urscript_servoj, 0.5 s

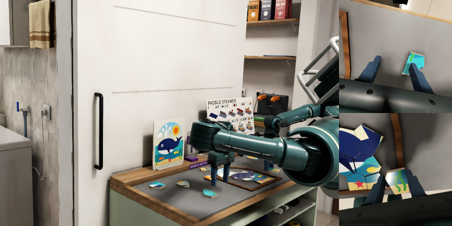R joints 112 50 -114 121 -81 77 62, 384 -190 56, 0 0 -100, 8 -100 0, 44. L joints 102 42 -102 113 -83 83 -114, 413 151 60, 1 0 -100, 6 100 0, 61. Torso joints 299. Base. Camera -336 1215 520, 69 -71 -15, -71 -70 4
servoj([1.9542, 0.8648, -1.9841, 2.1062, -1.4153, 1.3499, 1.0890]) # right
rq_move(154) # right
servoj([1.7878, 0.7372, -1.7808, 1.9704, -1.4521, 1.4491, -1.9962]) # left
rq_move(114) # left
set_torso([0.299])
set_base([0.000, 0.000, 0.0000])

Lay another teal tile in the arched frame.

servoj([1.9298, 0.8121, -1.9798, 2.0892, -1.4197, 1.3241, 1.2361]) # right
rq_move(164) # right
servoj([1.7622, 0.8744, -1.7964, 1.9500, -1.4899, 1.4529, -2.1920]) # left
set_base([0.000, 0.000, -0.0002])
